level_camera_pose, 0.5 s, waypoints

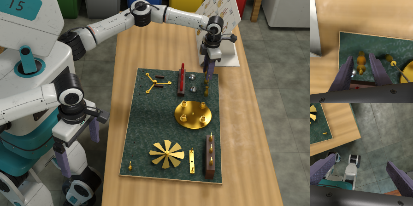R -187 939 696, 0 100 0, -47 0 -88, 128. L 260 1208 1347, 0 100 1, 18 1 -98, 40. Base. Camera 2137, 2 72 69, 100 -2 0
R453735424500600500453500412128 L565802587500600501518501402040 B500500500

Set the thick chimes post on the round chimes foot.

L565802587500600501518501402000
